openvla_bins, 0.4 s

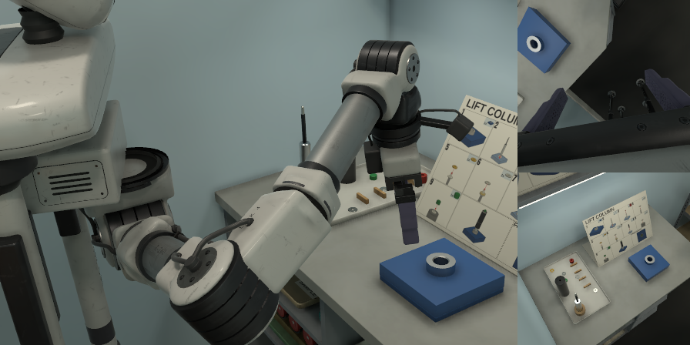R 210 53 969, 21 84 51, -7 53 -84, 110. Base. Camera 819, -8 -90 -43

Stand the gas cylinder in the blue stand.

128 128 128 128 128 128 255 158 157 161
